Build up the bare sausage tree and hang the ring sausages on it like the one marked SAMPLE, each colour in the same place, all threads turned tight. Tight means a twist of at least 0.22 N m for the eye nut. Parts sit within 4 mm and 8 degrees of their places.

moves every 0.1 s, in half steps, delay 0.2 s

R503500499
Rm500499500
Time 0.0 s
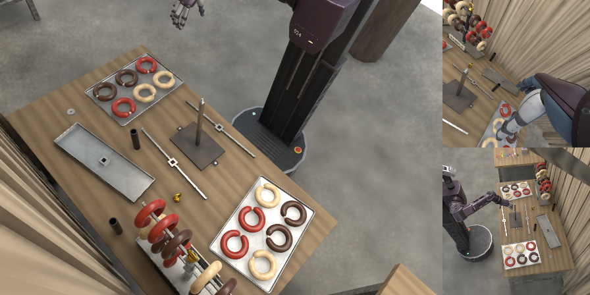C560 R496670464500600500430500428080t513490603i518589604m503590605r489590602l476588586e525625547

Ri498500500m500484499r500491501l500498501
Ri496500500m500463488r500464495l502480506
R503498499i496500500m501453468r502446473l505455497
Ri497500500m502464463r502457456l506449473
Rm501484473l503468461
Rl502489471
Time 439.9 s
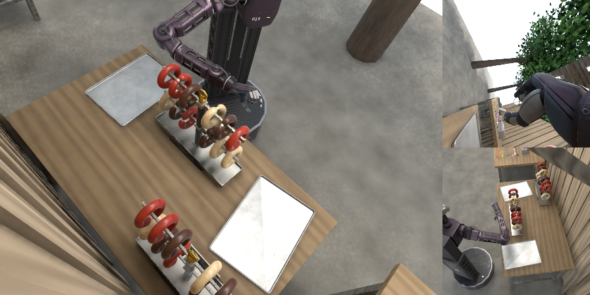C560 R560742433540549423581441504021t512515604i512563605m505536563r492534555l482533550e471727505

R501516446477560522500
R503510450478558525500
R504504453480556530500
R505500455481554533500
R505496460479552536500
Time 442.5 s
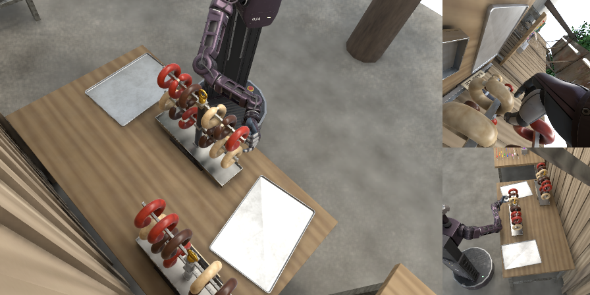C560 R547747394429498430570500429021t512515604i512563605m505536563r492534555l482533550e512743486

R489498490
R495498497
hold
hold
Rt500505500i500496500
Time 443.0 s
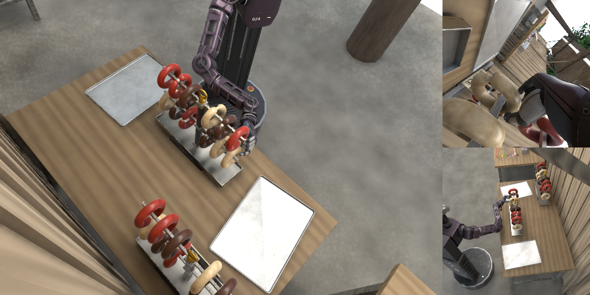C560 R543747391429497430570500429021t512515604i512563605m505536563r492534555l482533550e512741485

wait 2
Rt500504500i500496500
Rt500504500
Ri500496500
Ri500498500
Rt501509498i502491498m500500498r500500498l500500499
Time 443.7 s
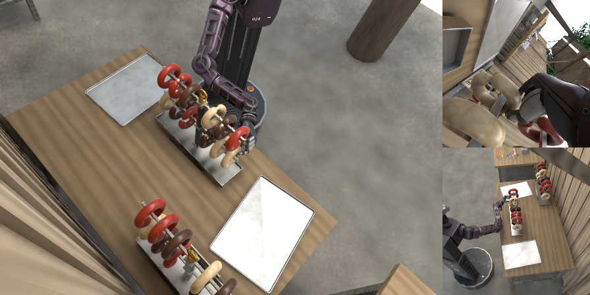C560 R543747391429498430570500429014t513521604i512558605m505536563r492534555l482533550e511741485

Rt502516495i503484495m500500497l500500498
Rt502518494i503482494r500500497l501500498
Rt501519494i502481494m500500497l501500498
R502496501t501517494m500500497r500500498l501500498
R502494501r500500498l500500498
Rt502518494m500500497r500500498l500500498
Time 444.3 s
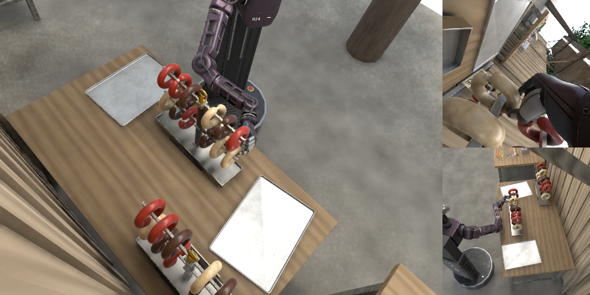C560 R543747391429498430570500429009t513524604i513556605m506536559r492534553l483533548e511741485

hold
Rm500500497r500500498l500500498
hold
hold
Ri503483494m500501499r499501499l500501499
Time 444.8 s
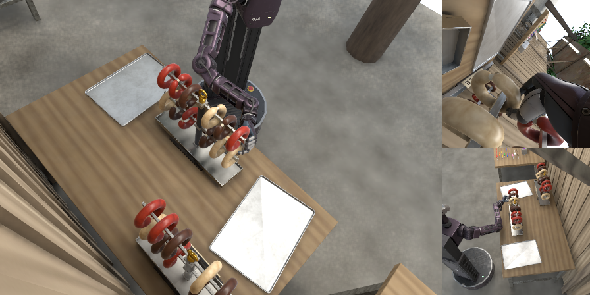C560 R543747391429498430570500429009t513524604i513555605m506536555r492534549l482533545e511741485

hold
hold
hold
Rm500501499r500501499l500501499
hold
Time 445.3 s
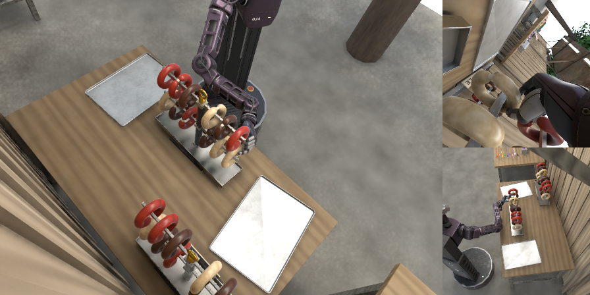C560 R543747391429498430570500429010t513524604i513555605m506537553r491534548l482534543e511741485

hold
hold
hold
hold
hold
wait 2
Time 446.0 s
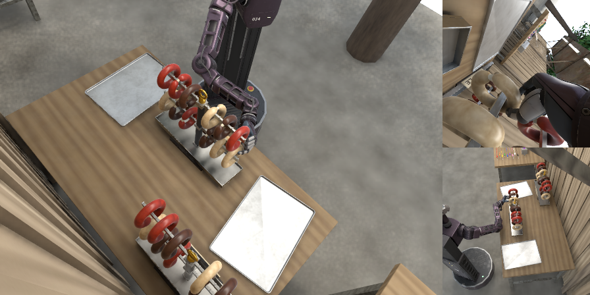C560 R543747391429498430570500429010t513524604i513555605m506538552r491535547l482535543e511741485

hold
hold
hold
hold
hold
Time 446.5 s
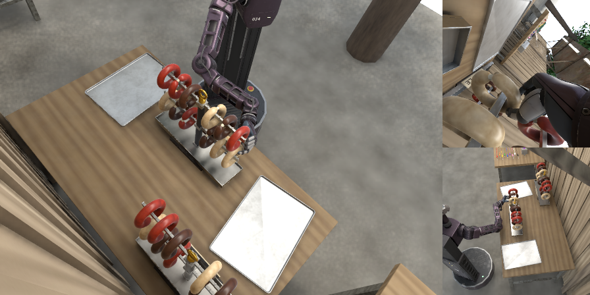C560 R543747391429498430570500429010t513524604i513555605m506538552r491535547l482535543e511741485

hold
hold
hold
R499498502498498499500
R497498501t500517495r500501499
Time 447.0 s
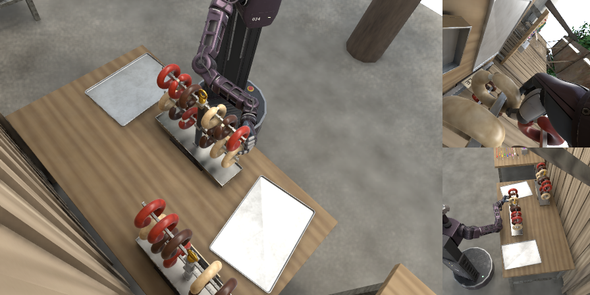C560 R543747391429498430570500429010t513524604i513555605m506538552r491535547l482535543e511741485

R496500500500496500500
R497500501t500513496i502487496r500501500
R499500502t501505499i501495499r500500501
Rt501499500i500501500
Rt501497500i500503500r500499500
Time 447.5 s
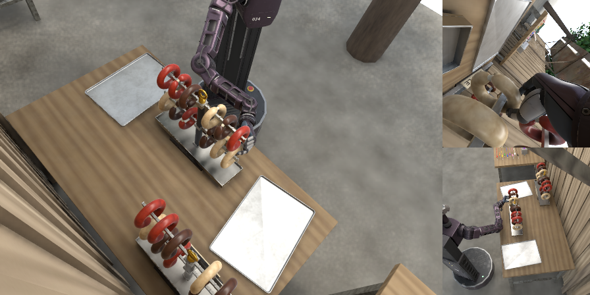C560 R543747390430498428572500430010t513524604i513555605m506538552r492536547l482535542e510741486

Rt500496500i500505500
Rt500493500i500506500m500499504r500498502l500499503
Rt500495500m500499505r500498503
Ri500502500m500500505r500499505l500498505
Rm500500505r500500504l500499502
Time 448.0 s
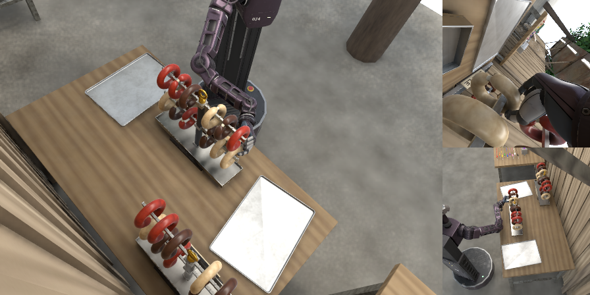C560 R543747390430498428572500430018t513519604i513561605m506538553r492535548l482535543e510741486

Rm500500505r500500503l500500501
Rm500499504l501500501
Rr500500502
hold
Rl500500501
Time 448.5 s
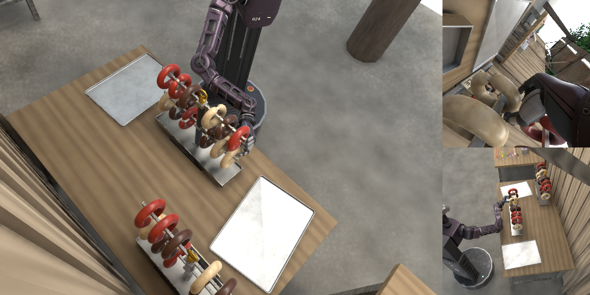C560 R543747390430498428572500430022t513515604i513563605m506537562r492533553l482533547e510741486

Rr500500501l500500501
R503498504l500500501
R510498512l500500501
R520500522l500500501
R531500532
R542500542
R544498550497496501500t500496500i500504500e501510507
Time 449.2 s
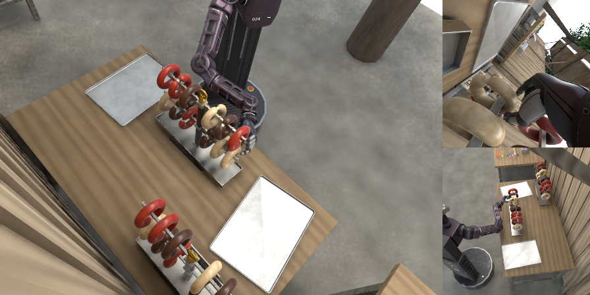C560 R545747393430498428572500430022t513515604i513563605m506536562r492533555l482533550e510742486

R541496555495486502500
R528486555491472500500
R509474556489458495500
R489458557492452485500
R474444563500450473500
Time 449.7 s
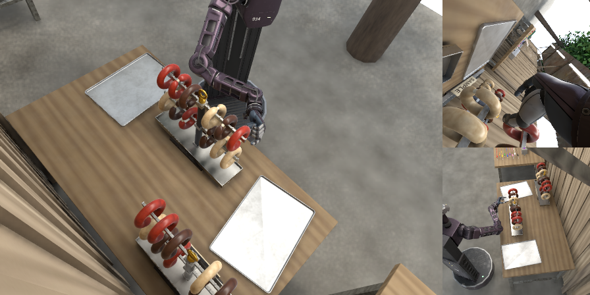C560 R554746404439495421580497439027t513512604i513567605m506536562r492533555l482533550e508744489

R463428568509452464500
R452416572518454460500
R441408575523458460500
R436408577528464463500
R436412573529470465500
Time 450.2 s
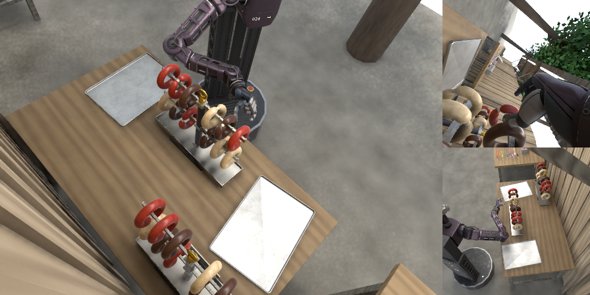C560 R547732419474511404593477473027t513512604i513567605m506536562r492533555l482533550e481733498

R438420565529476470500
R442432556528480476500
R446442549526484480500
R445448546526488480500e476394586
R436450546529492479500
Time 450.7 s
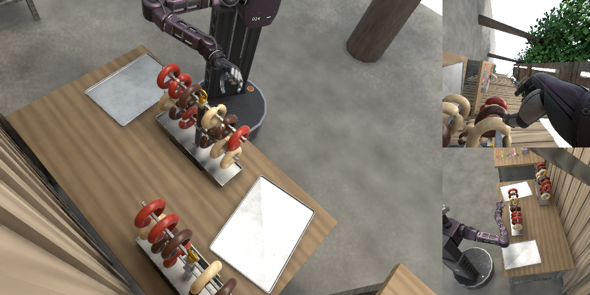C560 R533714434501535407590459485027t513512604i513567605m506536562r492533555l482533550e460701516

R421448549535494475500
R406448555543496473500
R395452556548500468500
R392458552551506466500
R393470546552512464500
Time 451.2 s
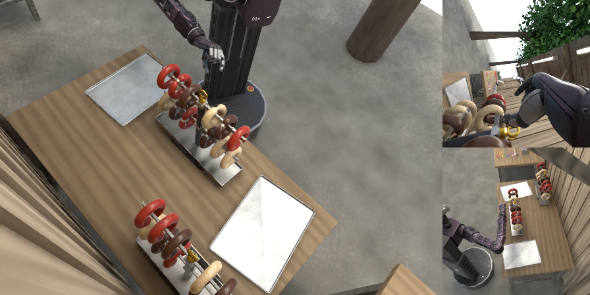C560 R515703447515559420581447476027t513512604i513567605m506536562r492533555l482533550e455682540

R399480538551516466500
R404492529550520465500
R411498524547522466500
R418506519545526465500
R426512516543528464500
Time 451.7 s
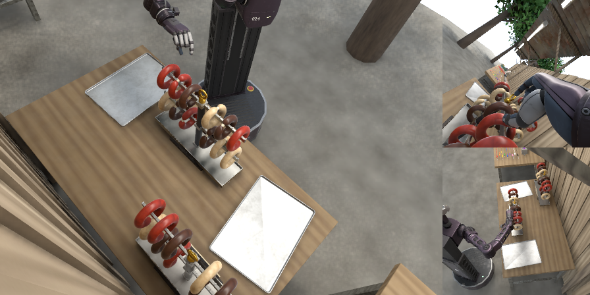C560 R490698458528580447559442445027t513512604i513567605m506536562r492533555l482533550e459671557

R434516511542532463500
R442518508539534464500
R448522505535538466500
R456524502532542469500
R467526499525546477500
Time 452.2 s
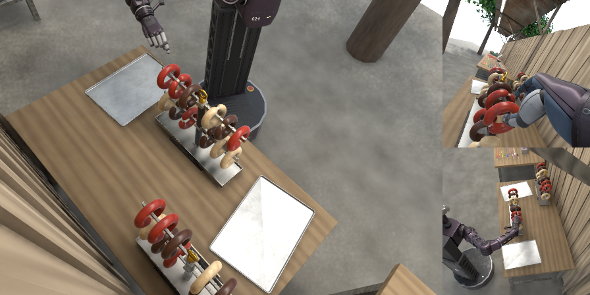C560 R474702462544583466525453415027t513512604i513567605m506536562r492533555l482533550e462664558

R479528498521548486500
R490522497515542492500
R499514497511528497500
R501506498
R501502498
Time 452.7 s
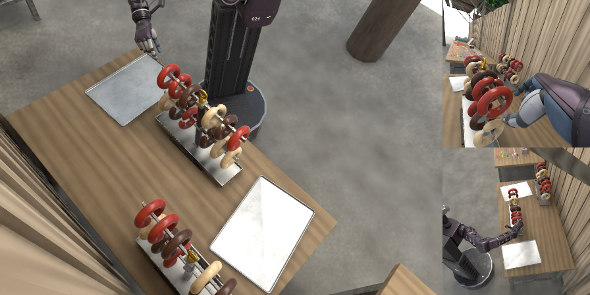C560 R467708462545583465486468406027t513512604i513567605m506536562r492533555l482533550e466657558

hold
hold
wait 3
R504500497
R505500496
hold
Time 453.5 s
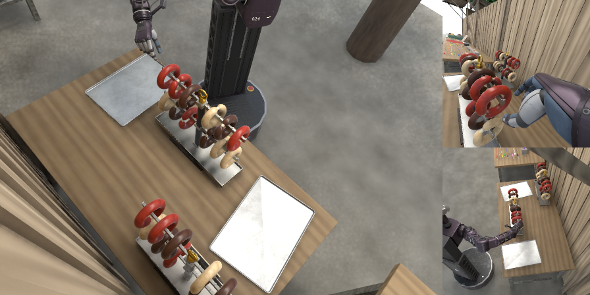C560 R467708462544583465483469406027t513512604i513567605m506536562r492533555l482533550e467656558

hold
hold
R505506496500502500500
R508512493
R514526487
R520536483
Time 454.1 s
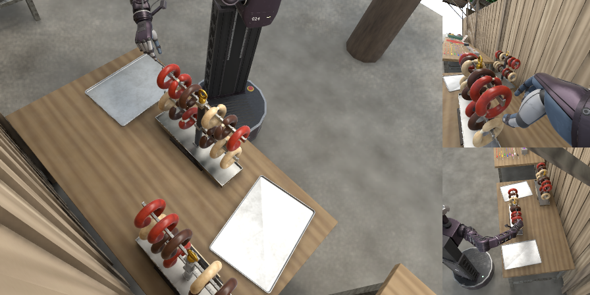C560 R467708461544583465483469406027t513512604i513567605m506536562r492533555l482533550e467656558

R522540480
R523538482
R521528490
R519518498
R513506505
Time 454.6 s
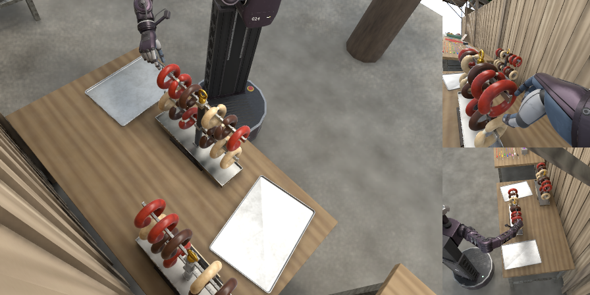C560 R471716457543583465483469406027t513512604i513567605m506536562r492533555l482533550e464661554

R512502506
R510498507
hold
R505500503
Ri500499500
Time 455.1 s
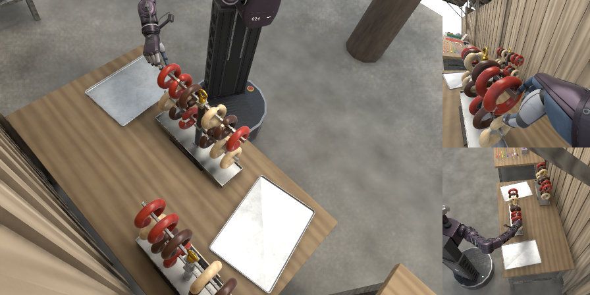C560 R473719458543583465483469406028t513512604i513568605m506536562r492533555l482533550e463662555

hold
hold
hold
R504498502i500498500
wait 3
R501500498i501498500
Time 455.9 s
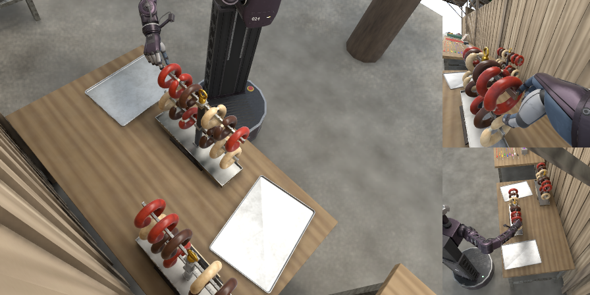C560 R474719459543583465483469406028t513511604i512568605m506536562r492533555l482533550e463662556

R499496497
R489486499
R480470503
R475454514
R476446521i500501500e519472519
R482458518e516480517
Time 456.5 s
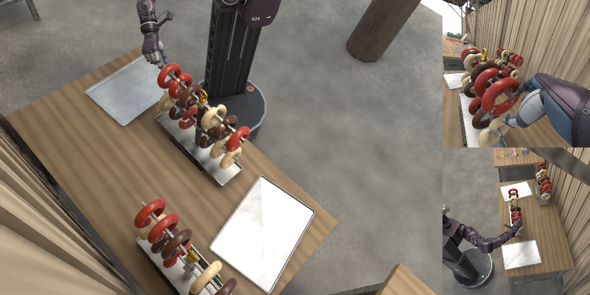C560 R472716458543583465483469406027t513511604i513566605m506536562r492533555l482533550e464660556

R490476511e507490508
Re502498501
hold
hold
hold
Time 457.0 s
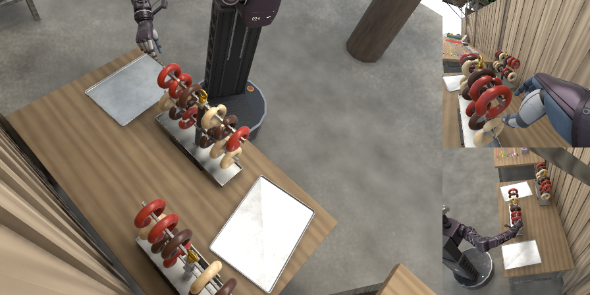C560 R467708462543583465483469406028t513511604i513567605m506536562r492533555l482533550e467656559

R504498500498500499500t500504500i500496500
R508496497493502496500t500505500i500495500
R521488490477504488500t500503500i500497500
R538476483463506481500t500506499i500494499
R566460469455508479500t500499500i499500500
R590446456455510483500t499500500i500501500
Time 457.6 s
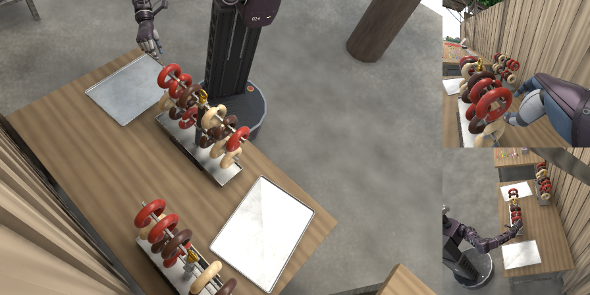C560 R469707461545579460480465409022t513515604i513563605m506536562r492533555l482533550e465659561

R608438443460512491500
R615436438467512499500
R619440435473512509500
R618446432477510518500e491528374
R617456430484508528500e503522355
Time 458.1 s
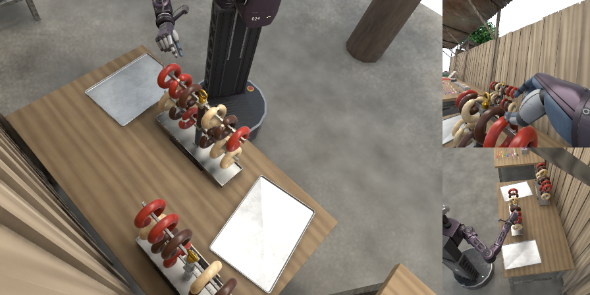C560 R489694450549556433469439427021t512516604i513563605m506536562r492533555l482533550e455685559

R616466427489506535500e517534340
R605480431495504540500
R594494436497502546500
R579506442501498550500
R570514446503494555500
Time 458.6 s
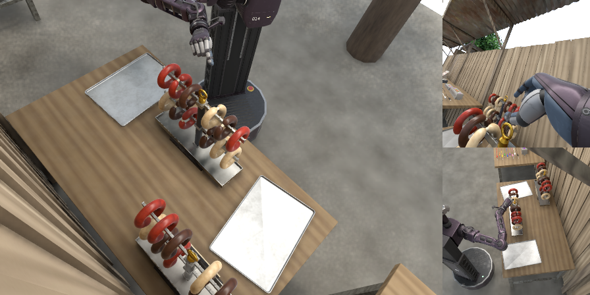C560 R515685433532556424481425437021t512516604i513563605m506536562r492533555l482533550e457694525

R562520453507492560500
R556526457508490563500
R547528461510488564500
R539530464510486564500
R530530468510484564500
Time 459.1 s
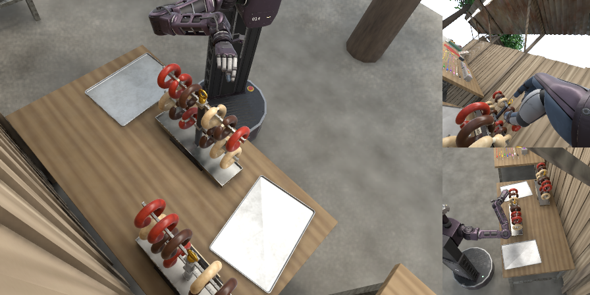C560 R531689420507568427519427434021t512516604i513563605m506536562r492533555l482533550e470704499

R526530471513484563500
R521530473515482562500
R516530472518480561500
R511528474519480555500
R507524479520484549500
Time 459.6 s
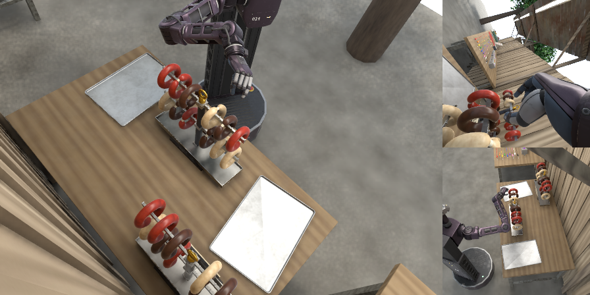C560 R537696412479572433559455433021t512516604i513563605m506536562r492533555l482533550e480703489

R503516486516488535500
R501508494510494521500
hold
hold
hold
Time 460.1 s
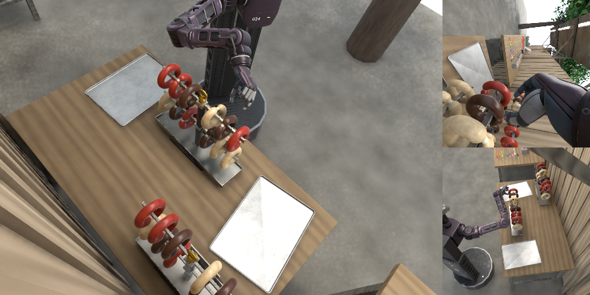C560 R538702407462570440577488437021t512516604i513563605m506536562r492533555l482533550e487700483

hold
hold
hold
R500498504
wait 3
R498504499
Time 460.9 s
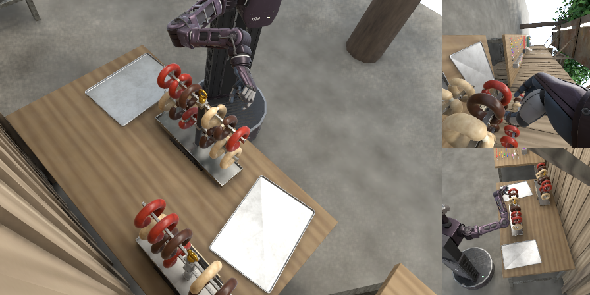C560 R537702407461570440577488437021t512516604i513563605m506536562r492533555l482533550e487700484

R495510493500498500500
R488520485
R482526477497496501500
R483530476e490504506
R485526477e493504505
R488522480
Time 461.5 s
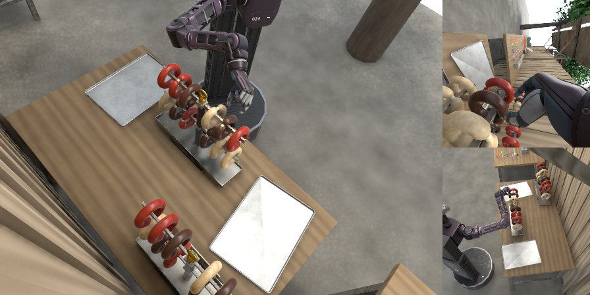C560 R535705405462570439578488438021t512516604i513563605m506536562r492533555l482533550e486701484

R489520483
R493516487
R495512493
R499504497
hold
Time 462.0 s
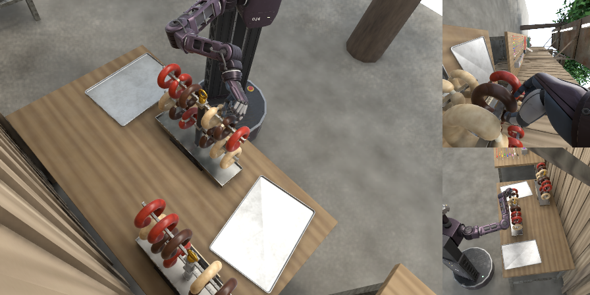C560 R532711399462570439578488439021t512516604i513563605m506536562r492533555l482533550e486703485

hold
Rt501504500i500496500
hold
Rt500504500
Rt500503500i500496500
